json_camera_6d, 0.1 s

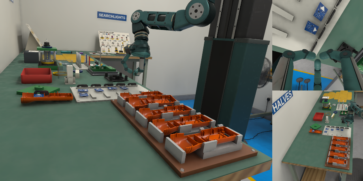R -13 -75 885, -25 88 41, -38 -48 79, 13, tips 0 -15 137, 13 7 136, -13 7 137. Base. Camera 225, 8 -96 -27
{"arm": {"position": [-0.013, -0.075, 0.885], "rotation": [-0.892, -0.043, -0.450, -0.378, -0.476, 0.794], "gripper": 0.013, "thumb": [0.000, -0.015, 0.137], "index": [0.013, 0.007, 0.136], "middle": [-0.013, 0.007, 0.137]}, "base": [0.000, 0.000, 0.000]}

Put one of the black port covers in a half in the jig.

{"arm": {"position": [-0.016, -0.066, 0.891], "rotation": [-0.898, -0.014, -0.440, -0.386, -0.453, 0.803], "gripper": 0.013, "thumb": [0.000, -0.015, 0.137], "index": [0.013, 0.008, 0.137], "middle": [-0.013, 0.008, 0.137]}, "base": [0.000, 0.000, 0.000]}
